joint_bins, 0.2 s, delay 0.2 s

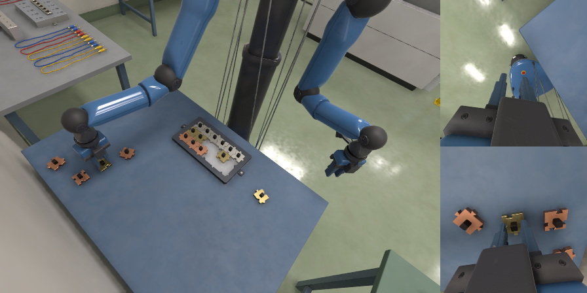R joints 35 23 73 0 -96 -97, 486 -497 37, 0 0 -100, 88 -47 0, 28. L joints 31 -9 122 0 -113 -17, 327 364 88, 0 0 -100, 24 -97 0, 28. Torso joints 762. Base. Camera 834 -70 791, -58 -2 -81, -20 97 12

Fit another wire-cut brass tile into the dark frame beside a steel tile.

128 128 128 128 128 128 61 128 128 128 128 128 128 75 128 128 128 128
